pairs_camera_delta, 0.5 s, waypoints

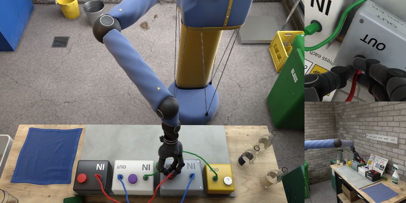R 81 324 1088, 2 87 50, 91 -22 34, 0, tips 0 -12 176, 15 4 176, -15 13 178. Base. Camera 1283, -2 -53 -85

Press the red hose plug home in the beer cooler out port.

position x=+0 y=+12 z=+19 rotation rx=+0.7 ry=-0.2 rz=+0.3 thumb thumb_x=+0 thumb_y=+6 thumb_z=-2 index index_x=+0 index_y=-1 index_z=+0 middle middle_x=+0 middle_y=-6 middle_z=-1 | base forward=+0 left=+0 turn_left=+0.1
